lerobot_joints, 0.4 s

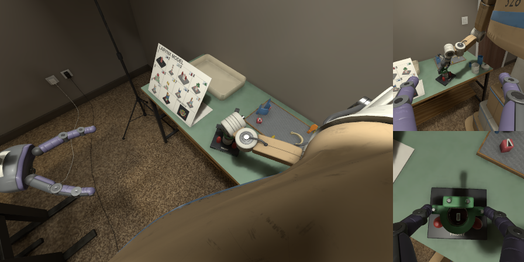R joints -4 26 -28 99 33 -78 145, 341 -400 104, 28 -37 -89, -81 -59 -1, 81, tips 0 -50 146, 0 47 147. L joints 45 42 -35 104 -72 34 130, 315 90 441, -24 -93 -28, -96 26 -4, 126, tips 0 75 146, 0 -74 147. Torso joints 711. Base. Camera 74 -37 767, 46 -28 -84, -53 -85 0
{"right_j1.pos": -3.7, "right_j2.pos": 26.4, "right_j3.pos": -28.1, "right_j4.pos": 99.1, "right_j5.pos": 32.6, "right_j6.pos": -78.2, "right_j7.pos": 144.5, "right_grip.pos": 64, "right_thumb_x.pos": 0.0, "right_thumb_y.pos": -49.9, "right_thumb_z.pos": 145.8, "right_index_x.pos": 0.0, "right_index_y.pos": 47.3, "right_index_z.pos": 146.8, "left_j1.pos": 44.7, "left_j2.pos": 41.8, "left_j3.pos": -34.8, "left_j4.pos": 104.4, "left_j5.pos": -72.3, "left_j6.pos": 33.5, "left_j7.pos": 129.8, "left_grip.pos": 100, "left_thumb_x.pos": 0.0, "left_thumb_y.pos": 74.6, "left_thumb_z.pos": 146.0, "left_index_x.pos": 0.0, "left_index_y.pos": -74.1, "left_index_z.pos": 146.5, "t1.pos": 711.3, "forward.pos": 0.0, "left.pos": 0.0, "turn_left.pos": 0.0}

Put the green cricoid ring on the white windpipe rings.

{"right_j1.pos": -3.8, "right_j2.pos": 24.8, "right_j3.pos": -26.8, "right_j4.pos": 96.5, "right_j5.pos": 31.5, "right_j6.pos": -76.1, "right_j7.pos": 144.0, "right_grip.pos": 52, "right_thumb_x.pos": 0.0, "right_thumb_y.pos": -34.3, "right_thumb_z.pos": 144.9, "right_index_x.pos": 0.0, "right_index_y.pos": 25.8, "right_index_z.pos": 144.7, "left_j1.pos": 44.7, "left_j2.pos": 41.8, "left_j3.pos": -34.8, "left_j4.pos": 104.4, "left_j5.pos": -72.3, "left_j6.pos": 33.5, "left_j7.pos": 129.8, "left_grip.pos": 100, "left_thumb_x.pos": 0.0, "left_thumb_y.pos": 74.6, "left_thumb_z.pos": 146.0, "left_index_x.pos": 0.0, "left_index_y.pos": -74.1, "left_index_z.pos": 146.5, "t1.pos": 711.3, "forward.pos": 0.0, "left.pos": 0.0, "turn_left.pos": 0.0}
